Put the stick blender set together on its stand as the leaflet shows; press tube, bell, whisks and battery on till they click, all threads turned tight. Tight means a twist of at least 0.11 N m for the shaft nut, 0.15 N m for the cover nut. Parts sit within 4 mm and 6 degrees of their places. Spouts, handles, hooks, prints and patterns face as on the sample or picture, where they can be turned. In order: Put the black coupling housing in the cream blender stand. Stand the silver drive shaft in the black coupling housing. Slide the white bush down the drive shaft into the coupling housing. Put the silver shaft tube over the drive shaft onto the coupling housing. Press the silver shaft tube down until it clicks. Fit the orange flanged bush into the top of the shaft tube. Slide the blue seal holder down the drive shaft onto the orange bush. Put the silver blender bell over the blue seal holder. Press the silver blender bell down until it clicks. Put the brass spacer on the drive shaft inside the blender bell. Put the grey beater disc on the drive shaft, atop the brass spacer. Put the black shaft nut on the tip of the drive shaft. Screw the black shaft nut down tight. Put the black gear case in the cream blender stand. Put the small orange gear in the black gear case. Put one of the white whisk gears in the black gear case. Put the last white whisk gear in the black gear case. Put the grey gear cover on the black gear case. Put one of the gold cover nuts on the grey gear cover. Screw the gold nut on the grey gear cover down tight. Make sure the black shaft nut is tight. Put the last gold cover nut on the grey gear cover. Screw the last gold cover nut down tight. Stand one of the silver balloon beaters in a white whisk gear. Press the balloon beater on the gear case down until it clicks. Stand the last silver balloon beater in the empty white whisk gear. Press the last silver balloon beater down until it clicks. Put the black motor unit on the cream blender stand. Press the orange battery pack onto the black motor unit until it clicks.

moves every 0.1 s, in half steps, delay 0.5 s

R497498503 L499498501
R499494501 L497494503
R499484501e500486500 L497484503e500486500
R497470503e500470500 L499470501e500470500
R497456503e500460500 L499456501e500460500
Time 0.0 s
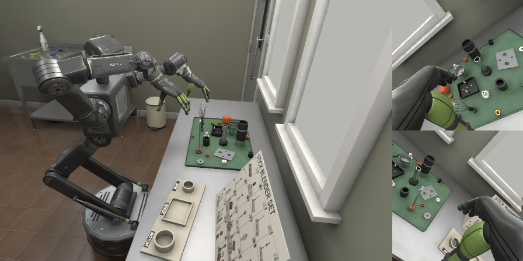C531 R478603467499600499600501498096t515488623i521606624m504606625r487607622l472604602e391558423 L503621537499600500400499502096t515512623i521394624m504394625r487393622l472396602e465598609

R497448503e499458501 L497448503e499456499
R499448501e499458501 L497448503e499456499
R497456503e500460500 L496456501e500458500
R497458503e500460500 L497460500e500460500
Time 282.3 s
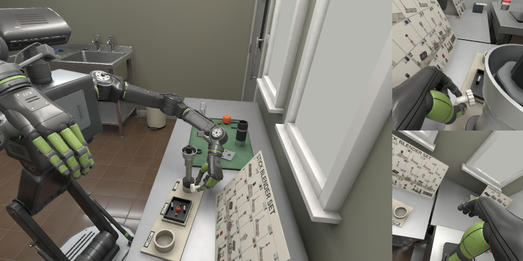C531 R436570340499600500592501461096t515488623i521606624m504606625r487607622l472604602e339524332 L506660417445581478461498592003t515466624i516440625m507456568r490459560l479460554e472611504

L516488530514500466500
L513492532513500467500
L514492534511500466500
L510496535513502465500
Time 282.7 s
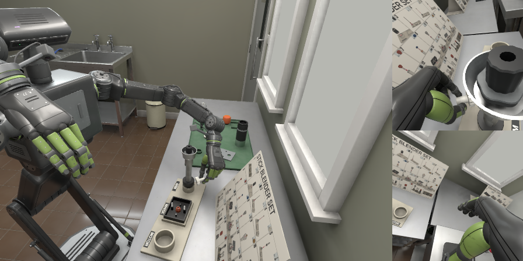C531 R436569340499600500592501461096t515488623i521606624m504606625r487607622l472604602e339524332 L510656423468594487461500592003t515466624i516440625m507456568r490459560l479460554e472604511

L507496535513502465500
L506498537513500465500
L503502537513500465500
L497506537513500467500
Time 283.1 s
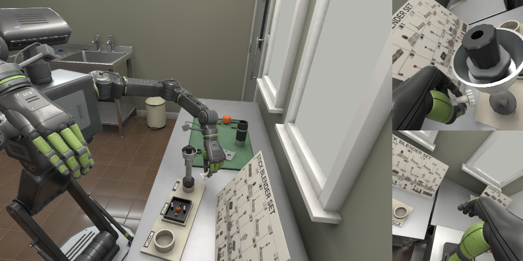C531 R436570340499600500592501461096t515488623i521606624m504606625r487607622l472604602e339524332 L515655431493600496461501592003t515466624i516440625m507456568r490459560l479460554e470600518

L489508537513502467500
L483510537513502465500
L477512531513500465500
L470514527513500465500
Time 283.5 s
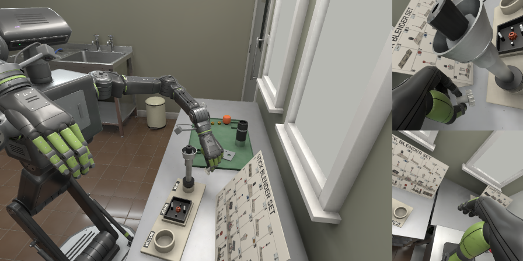C531 R436569340499600500592501461096t515488623i521606624m504606625r487607622l472604602e339524332 L518655439520598506462502592003t515466624i516440625m507456568r490459560l479460554e466598525

L468516521513502465500
L465518519513502465500
L463518514513500465500i501505498
L462518513511500463500e489526500
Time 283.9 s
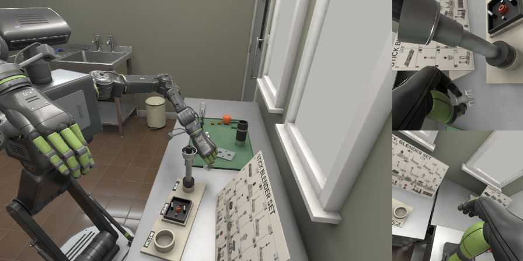C531 R436569340499600500592501461096t515488623i521606624m504606625r487607622l472604602e339524332 L515657447544589514463504593003t515466624i516440625m507456568r490459560l479460554e460599532

L460520509511502463500
L463522506513502465500t501495499i501505499m500500499r500499499
L466524506511500466500t500495499
L472524503508500469500t500496499i500504499
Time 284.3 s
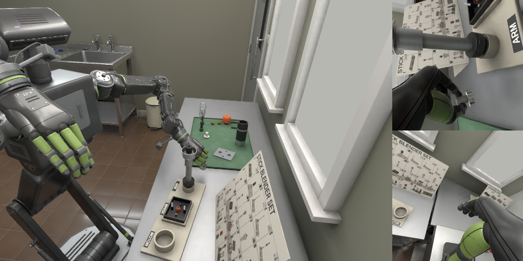C531 R436569340499600500592501461096t515488623i521606624m504606625r487607622l472604602e339524332 L509661451566573521465505594003t515466624i516440625m507456568r490459560l479460554e455604536

L482518501506500477500i500503499
Lm500500501
Lr499500500
hold
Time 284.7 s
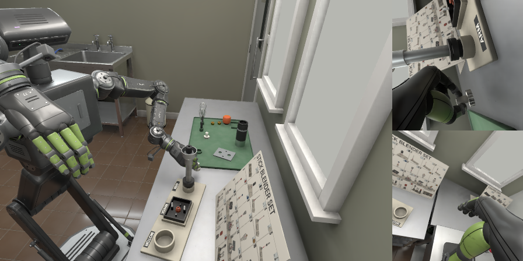C531 R436569340499600500592501461096t515488623i521606624m504606625r487607622l472604602e339524332 L502665453582551526467506594003t515467624i516440625m507456567r490458560l479460554e453612535

hold
hold
L499508499503500497500
L499516499
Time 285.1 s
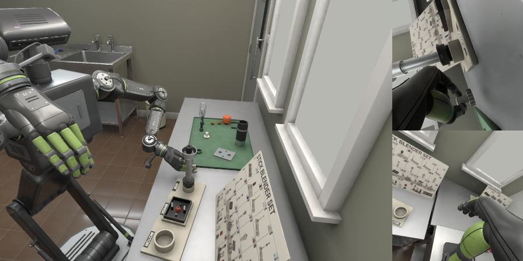C531 R436569340499600500592501461096t515488623i521606624m504606625r487607622l472604602e339524332 L500667454587542527467507594003t515466624i516440625m507456568r490458560l479460554e452616533

L499516499504502499500
L500514500
L500512500
L500508500
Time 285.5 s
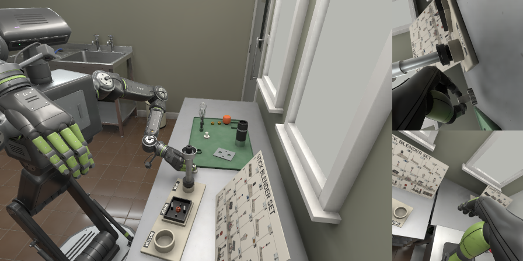C531 R436569340499600500592501461096t515488623i521606624m504606625r487607622l472604602e339524332 L500668453587541527467507594003t515466624i516440625m507456568r490458560l479460554e452616533

L497504500
hold
L499500501
hold
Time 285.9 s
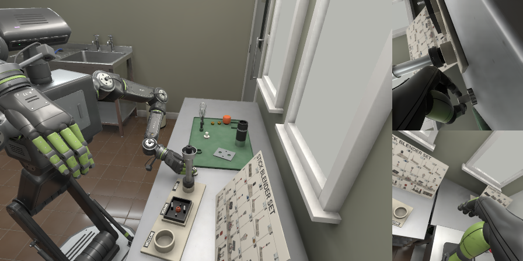C531 R436569340499600500592501461096t515488623i521606624m504606625r487607622l472604602e339524332 L500672453587540527468505595003t515466624i516440625m507456568r490458560l479460554e452618532

Lt501497500
Lt500499500i500501500
Lt500501500i500499500
L500498500t500503500i500497500
Lt501505500i500495500
Lt501507500i500493500m500500502r500500502l500500502
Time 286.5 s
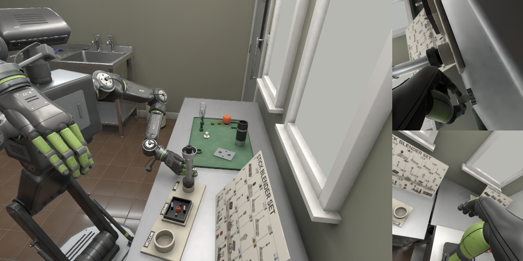C531 R436569340499600500592501461096t515488623i521606624m504606625r487607622l472604602e339524332 L500672453587540527468505595003t514466624i516440625m507456568r490458560l479460554e452618532

Lr500501504l500501504
Lt500504500r500501505l500501504
Lm499500502r500501503
Li499499500m499500502r500500502l500500502
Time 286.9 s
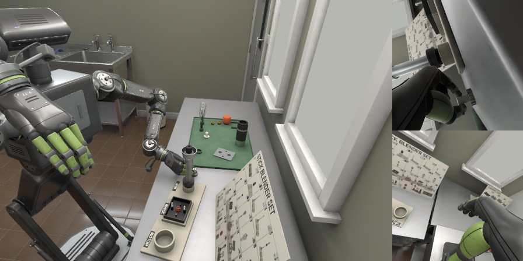C531 R436569340499600500592501461096t515488623i521606624m504606625r487607622l472604602e339524332 L500672453587540527468505595006t514468624i516438625m507456568r490458560l479460554e452618532

Lr500500501
Lm500500502
L499496501m500500502
L497480500m500500502
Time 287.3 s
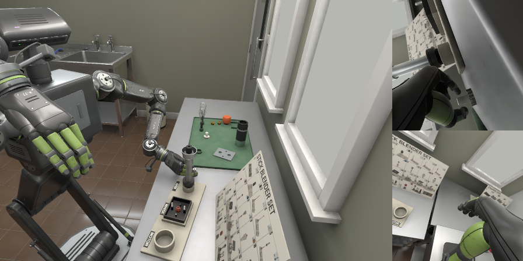C531 R436569340499600500592501461096t515488623i521606624m504606625r487607622l472604602e339524332 L500672453587540527468505595016t515475624i516432625m507456570r490459564l479461558e452618532

L497466500m500500502
L499468501497498508500
L500476500493496518500
L501482499490496527500
L504484499489496531500
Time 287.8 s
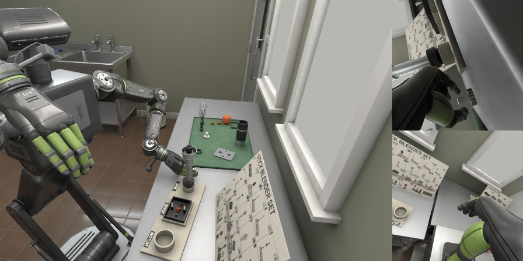C531 R436570340499600500592501461096t515488623i521606624m504606625r487607622l472604602e339524332 L500671453587540527468505595017t515475624i515431625m506456573r490459566l478461560e452618532

L506484500489496534500
L504484501489494534500
L501486501489494534500
L503484500487496533500
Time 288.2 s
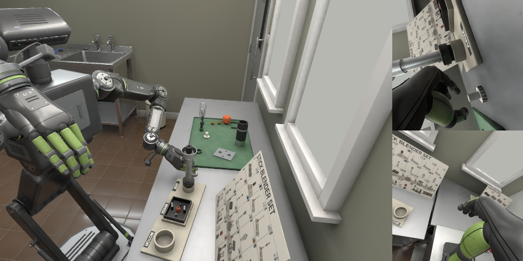C531 R436569340499600500592501461096t515488623i521606624m504606625r487607622l472604602e339524332 L500666453581552527466505594017t515475624i515431625m506456574r490459566l478461560e453613534

L504484501486496534500
L504486501486496534500
L504488501486494534500
L503488503486494534500
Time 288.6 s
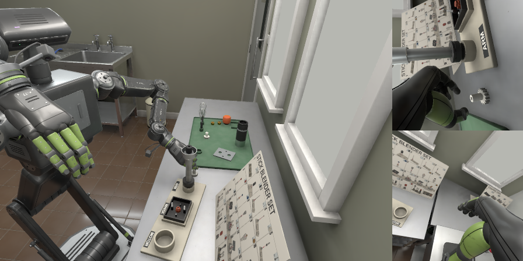C531 R436570340499600500592501461096t515488623i521606624m504606625r487607622l472604602e339524332 L500664453564573525461503592017t515475624i515431625m506456574r490459566l478461560e454607537

L503492503486496534500
L503496503485496533500e503476503
L503502503485494533500
L504504504486494531500
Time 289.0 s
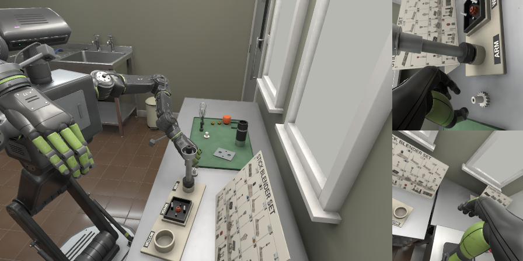C531 R436569340499600500592501461096t515488623i521606624m504606625r487607622l472604602e339524332 L501662453543589518457502590017t515475624i515431625m506456574r490459566l478461560e454601538

L503506503486496531500
L501506501485496530500
L499502501490498518500
hold
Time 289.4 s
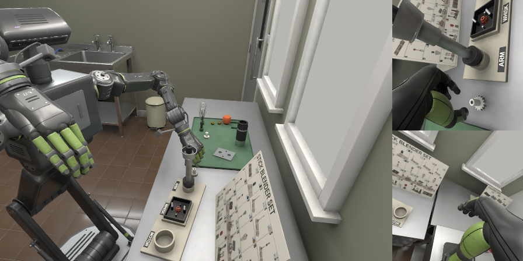C531 R436569340499600500592501461096t515488623i521606624m504606625r487607622l472604602e339524332 L501662453519598509454501589017t515475624i515431625m506456574r490459566l478461560e454596539

L497498500
hold
hold
hold
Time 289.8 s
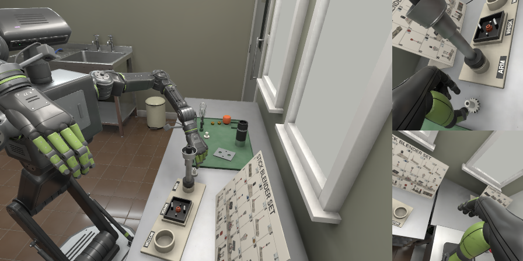C531 R436570340499600500592501461096t515488623i521606624m504606625r487607622l472604602e339524332 L501663453499600500451500587017t515475624i515431625m506456574r490459566l478461560e455596539

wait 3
L497510500
L499524501499498501500
L500528500
L499526501500500500500
L497520500
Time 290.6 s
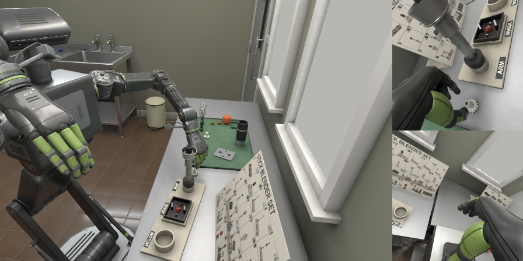C531 R436569340499600500592501461096t515488623i521606624m504606625r487607622l472604602e339524332 L501663453499600500451499587017t515475624i515431625m506456574r490459566l478461560e455596539

L497516500
hold
hold
hold
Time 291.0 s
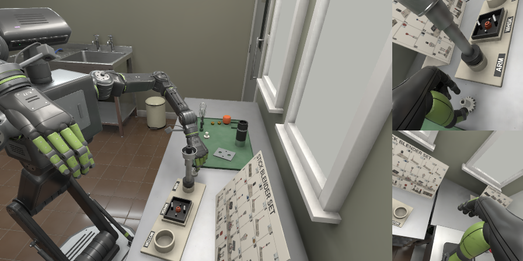C531 R436570340499600500592501461096t515488623i521606624m504606625r487607622l472604602e339524332 L501669453498600499451500587017t515475624i515431625m506456574r490459566l478461560e455598538

Lt500495500i500505500
hold
Lt500495500i500505500
Lt500496500i500505500
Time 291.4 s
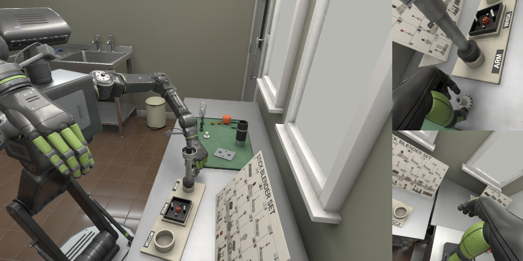C531 R436569340499600500592501461096t515488623i521606624m504606625r487607622l472604602e339524332 L501671453498600500451500587017t515475624i515431625m506456574r490459566l478461560e455599537

Lt500496500i500505500
Lt500496500i501505500
Lt500496500i501505500
Lt500499500i500501500
Lt501496498i501505498m500500499r500500499l501500499
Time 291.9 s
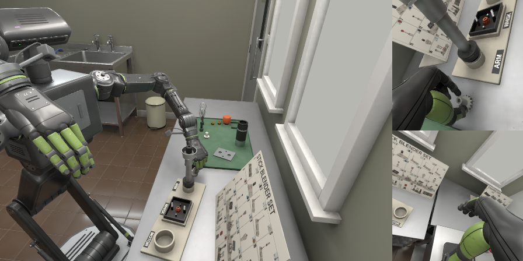C531 R436569340499600500592501461096t515488623i521606624m504606625r487607622l472604602e339524332 L501671453498600500451500587008t515470624i515436625m506456574r490459566l478461560e455599537

Lt501494498i501507498m500500497r500500497l501500497
Lt501492498i501507498
Lm500500497r500500497
Lm500500497r500500497l500500498
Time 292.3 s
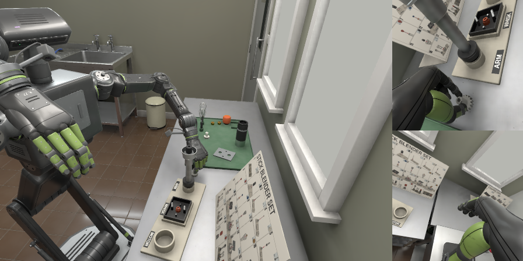C531 R436569340499600500592501461096t515488623i521606624m504606625r487607622l472604602e339524332 L501671453498600500451500587004t515467625i516440626m506456574r490459566l478461560e455599537

Lm500500497l500500498
hold
L497488500m500500497r500499498l501499498
L497470500
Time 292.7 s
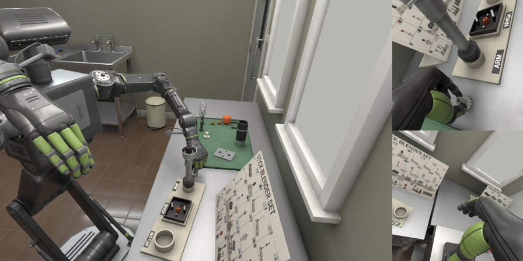C531 R436569340499600500592501461096t515488623i521606624m504606625r487607622l472604602e339524332 L501671453498600500451500587003t515467624i516441626m506456571r490460563l479461557e455599537

L503450494500498500500
L508436486500496500500
L521430470500490500500m500500498r500499499l500499499
L538436450500484500500
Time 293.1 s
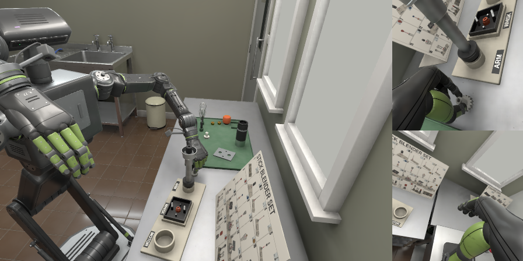C531 R436570340499600500592501461096t515488623i521606624m504606625r487607622l472604602e339524332 L501671453498600500451500587003t515466624i516441626m506456568r490459560l479460555e455599538

L549442433500480500500
L552448425499476501500
L546454419497474500500e552498425
L539458415499470499500e549496419
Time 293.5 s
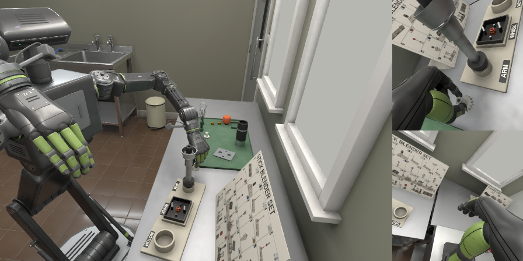C531 R436569340499600500592501461096t515488623i521606624m504606625r487607622l472604602e339524332 L503658450498600499448500585003t515466624i516441626m506456566r490459559l479459553e457596537

L522460412500468497500e545496415
L501466408499466499500e539494412
L474478415499464499500e529500419
L446490429499464499500
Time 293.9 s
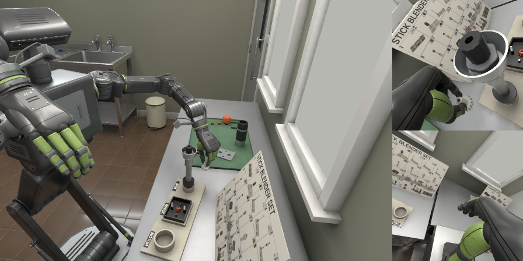C531 R437570340499600500592501461096t515488623i521606624m504606625r487607622l472604602e339524332 L515647434498600498434500575003t515466624i516441626m506456565r490458558l479459553e468597523

L425504448499464499500
L418516464499464499500
L418530475500464500500
L424544480499464501500
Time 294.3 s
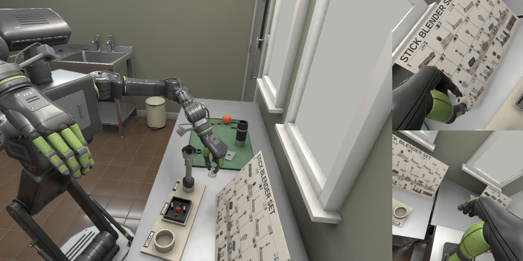C531 R436569340499600500592501461096t515488623i521606624m504606625r487607622l472604602e339524332 L516641415499600498417500556003t515466624i516441626m506456565r490458558l479459553e476596504

L436554487499464501500e496536451
L452564492500466500500e491542455
L470560496499472499500e490538465
L484550499500478500500
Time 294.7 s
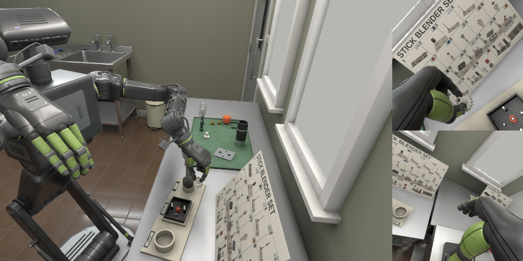C531 R436570340499600500592501461096t515488623i521606624m504606625r487607622l472604602e339524332 L499644406500600497405501531003t515466624i516441626m506456565r490458558l479459553e478601492

L494528503500488500500
L497512503500496500500
hold
hold
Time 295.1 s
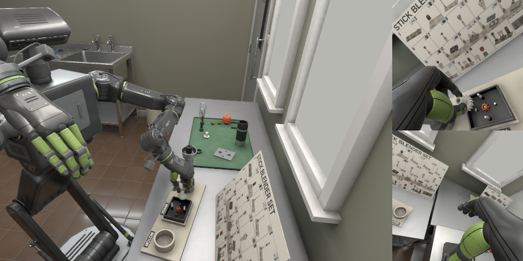C531 R436570339499600500592501461096t515488623i521606624m504606625r487607622l472604602e339524332 L488657403501600497400501507003t515466624i516441626m506456565r490458558l479459553e476609483

hold
hold
hold
L500496503
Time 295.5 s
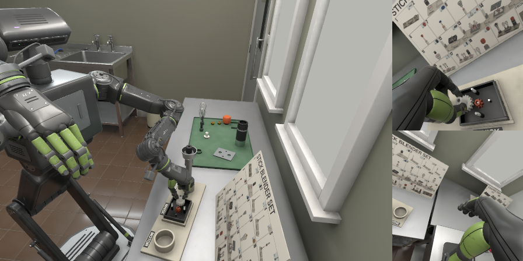C531 R436570340499600500592501461096t515488623i521606624m504606625r487607622l472604602e339524332 L488662403501600497400501501003t515466624i516441626m506456565r490458558l479459553e475612481

hold
hold
L500498503
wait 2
L497504503
L497510503
L497512503
L497512503
L499512501
L499510501
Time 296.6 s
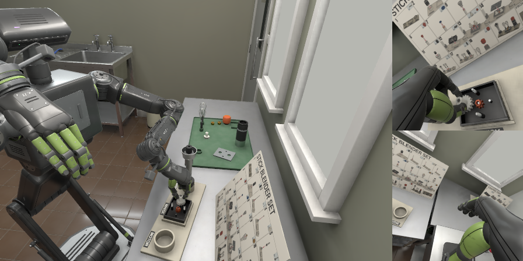C531 R436570340499600500592501461096t515488623i521606624m504606625r487607622l472604602e339524332 L488661403501600497400501501003t515466624i516441626m506456565r490458558l479459553e475612481

L499508501
L500508503
hold
hold
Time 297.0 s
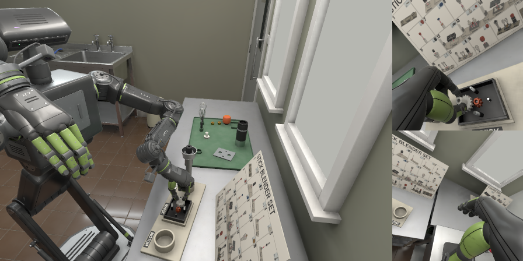C531 R436570340499600500592501461096t515488623i521606624m504606625r487607622l472604602e339524332 L488664404501600497400501501003t515466624i516441626m506456565r490458558l479459553e475613482

hold
Lt500497499i500503499
Lt501500500i500501500
Lt500502500i500498500
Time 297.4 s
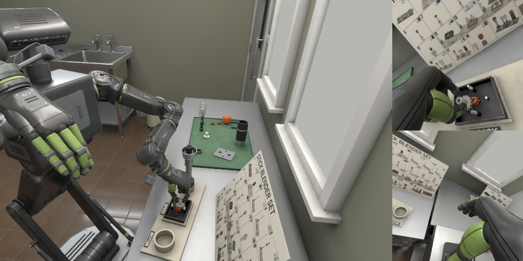C531 R436570340499600500592501461096t515488623i521606624m504606625r487607622l472604602e339524332 L488667403501600497400501501003t515466624i516441626m506456565r490458558l479459553e474614482

Lt500504500i500496500
Lt500505500i500495500
Lt500503500m500500501r500500501l500500501
Lm500502503r500500502l500502503
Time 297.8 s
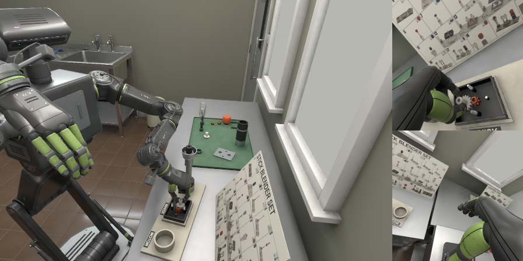C531 R436570340499600500592501461096t515488623i521606624m504606625r487607622l472604602e339524332 L488667404501600497400501501004t515467624i516440626m506456565r490458558l479459553e474614482

Lm500502504
Li499500500m500502504r500500502l500501502
Lm500500502r500500502l500500502
L499488501m500500502
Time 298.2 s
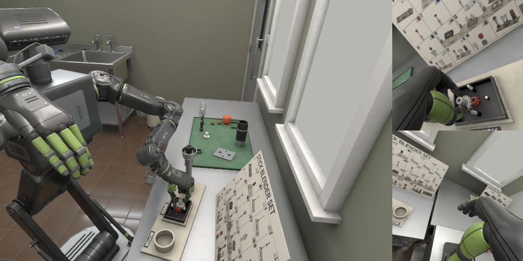C531 R436570340499600500592501461096t515488623i521606624m504606625r487607622l472604602e339524332 L488667404501600497400501501011t515472624i516436626m507456565r490458558l479459553e474614482

L499466501m500500502r500500502l500500502
L501442499t500503500i500497500m500500502
L504422490m500500502r500500502l500500502e514460486
L521418487m500499502e516452484
